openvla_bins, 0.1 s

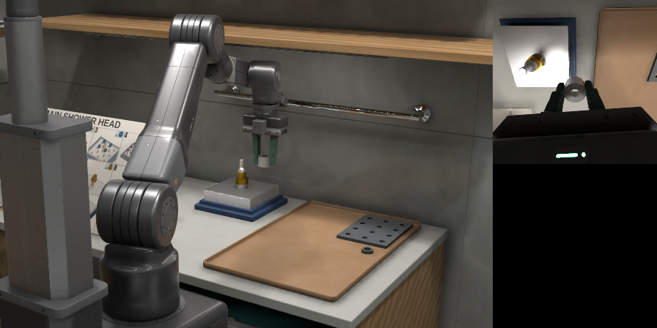R 49 -12 1960, 0 96 27, 88 13 -45, 34. Base. Camera 677, 1 -96 -27

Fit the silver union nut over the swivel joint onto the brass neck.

117 121 140 128 125 129 1 128 128 128
